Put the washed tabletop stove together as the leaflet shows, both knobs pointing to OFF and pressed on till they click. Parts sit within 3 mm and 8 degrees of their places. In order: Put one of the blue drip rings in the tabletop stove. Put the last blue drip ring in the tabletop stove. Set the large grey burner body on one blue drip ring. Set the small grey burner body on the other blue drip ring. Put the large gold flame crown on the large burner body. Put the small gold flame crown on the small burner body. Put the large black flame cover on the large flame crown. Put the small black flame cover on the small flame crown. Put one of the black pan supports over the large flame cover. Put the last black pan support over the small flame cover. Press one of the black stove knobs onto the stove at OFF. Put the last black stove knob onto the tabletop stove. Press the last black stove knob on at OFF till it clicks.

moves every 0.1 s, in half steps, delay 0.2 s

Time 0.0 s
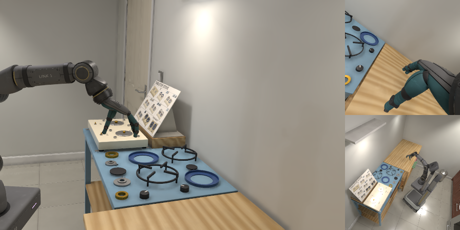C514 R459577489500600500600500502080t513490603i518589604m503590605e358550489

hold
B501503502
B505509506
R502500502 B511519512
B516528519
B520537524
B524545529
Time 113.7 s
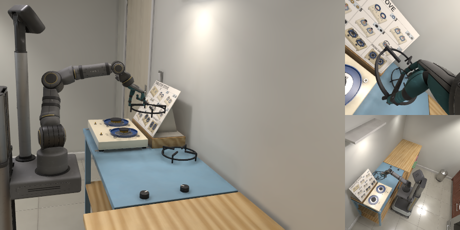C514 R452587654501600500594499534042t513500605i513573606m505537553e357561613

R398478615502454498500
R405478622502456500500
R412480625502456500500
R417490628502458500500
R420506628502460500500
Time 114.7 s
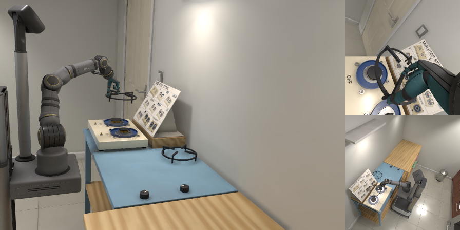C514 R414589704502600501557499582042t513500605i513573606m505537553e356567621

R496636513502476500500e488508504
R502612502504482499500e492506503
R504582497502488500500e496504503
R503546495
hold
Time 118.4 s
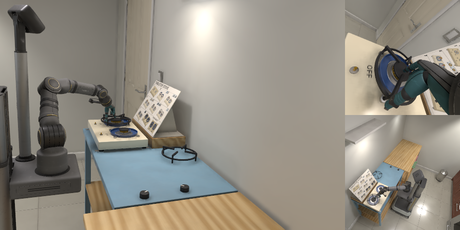C514 R411626710506600503538494592058t513491603i513587605m505537558e353569622

Rt500499500m500500502
hold
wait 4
R502488498
R502468498
R508440489
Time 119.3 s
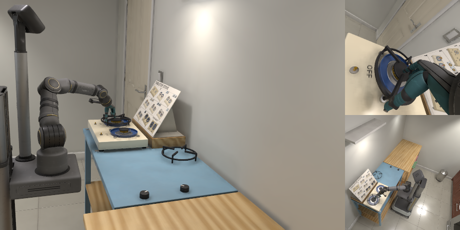C514 R411626710506600503538494592059t513489603i513585605m505537562e353569622

R522416474e507480481
R544420447e516470471
R568450419498500502500e524460460
R587484396t500501500i500503499e535456452
R597506382e541456449
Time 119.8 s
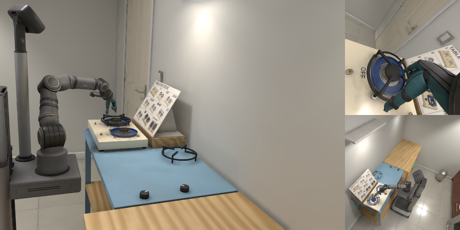C514 R415613705506600504538494592059t513489603i513585605m505537562e355564617

R599514380498500502500i500502499
R599516378
R601516379498500502500t499501501
R601516379498502502500e553478465
R601516379496502503500i500503499e551486476
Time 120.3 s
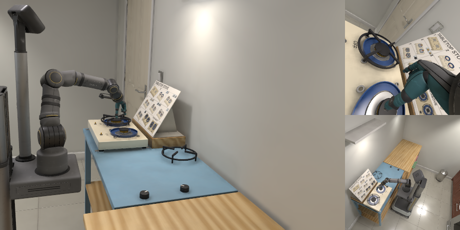C514 R435614681505600503538495592057t513491603i513585605m505537562e365556606

R599516380e550494486
R599516380498500502500i499502499e554500496
R601516377498500502500e558508507
R603518383t500501500e566518524
R611520392498500502500i500503499
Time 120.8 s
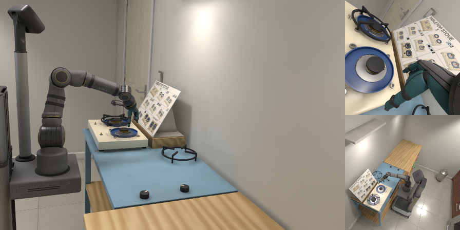C514 R455618655503600502539497592056t512492604i513584605m505537562e377554603

R621524405i500503499
R631530417498500502500
R637534428
R640536434
R638536438500502500500
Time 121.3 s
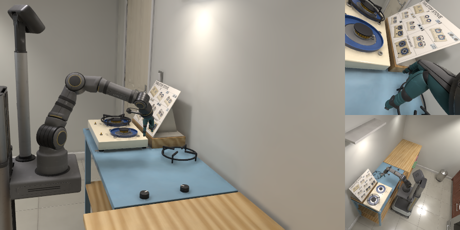C514 R479623635501600501538499592055t513493604i513583606m505537562e398564610

R633536441500502500500
R610538451500502500500
R577540464
R545532479
R521518491
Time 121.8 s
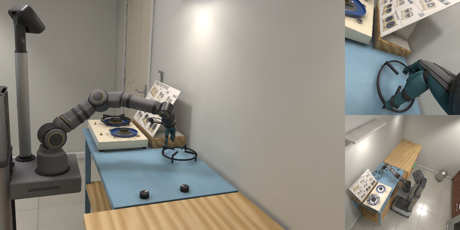C514 R506630623500600500539500592055t513493604i513583606m505537562e422582603

R510506497
hold
hold
hold
R500516500e500508510
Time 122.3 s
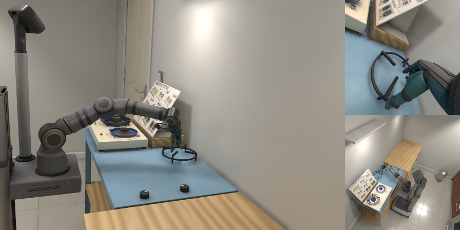C514 R510634621500600500539500592055t513493604i513583606m505537562e425585601

R500532500
R498542500
R498538500
R500526500
R500514500
hold
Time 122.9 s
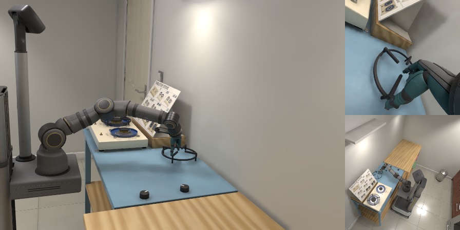C514 R510640621500600500539500592055t513493604i513583606m505537562e425587603

hold
hold
Rt500505501i500499500
Rt500507501i500497500
Ri500498499
Rt500505500i500501499
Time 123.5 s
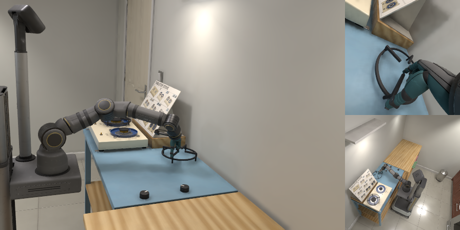C514 R510641621500600500539500592051t513495604i513581606m505537562e425587604

Rt500499500i500506499
Rt500504501i500501500m500500499
Rt500508501i500497501m500500497
hold
Rm500500497
Ri500497500m500500497
hold
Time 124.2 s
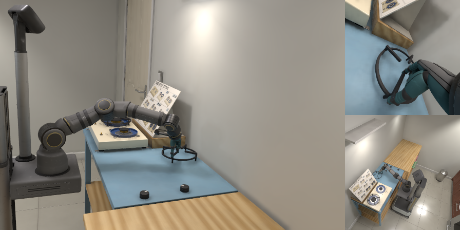C514 R510641621500600500539500592044t513501605i513579607m505537559e425587603

Rm500500497
Rt500507500i500497500
Rm500500498
Ri500496500m500500498
R500500500i500494501
Rt500507500m500501498
R498500500
hold
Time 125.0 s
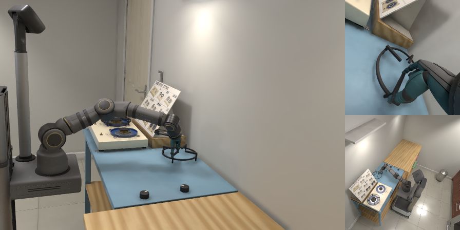C514 R510642621500600500539500592043t512502605i513578606m505538553e425587604

hold
hold
Rt501515500i501485500m500500501
Rt502526498i502474499
Rt502532496i502469497
Rt503533495
Ri503469496m500500499
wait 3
R500482500
R498460500
R494426499
R485398496500500500500
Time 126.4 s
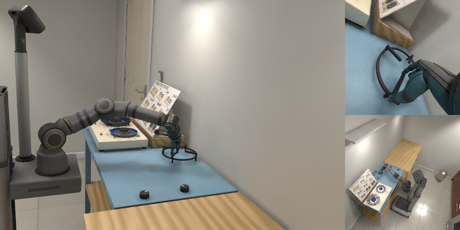C514 R510641621500600500539500592041t513504605i514577606m505538553e425586603

R467376493
R446370488e450434504
R416380483
R391400478502500500500
R369428476
